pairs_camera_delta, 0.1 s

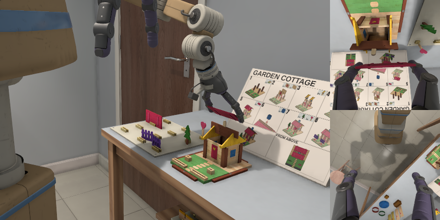R -43 -91 427, -3 96 27, 34 -25 91, 126, tips 0 -74 146, 0 74 147. L 183 10 989, 40 75 52, -58 -23 78, 108, tips 0 64 146, 0 -61 147. Base. Camera 417, 3 -96 -28

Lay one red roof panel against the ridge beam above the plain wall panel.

R: position x=+0 y=+0 z=+0 | L: position x=+17 y=+25 z=-11 rotation rx=+1.5 ry=+0.8 rz=-1.3 grip=-15 thumb thumb_x=+0 thumb_y=-7 thumb_z=+1 index index_x=+0 index_y=+10 index_z=+1 | base forward=+0 left=+0 turn_left=+0.0
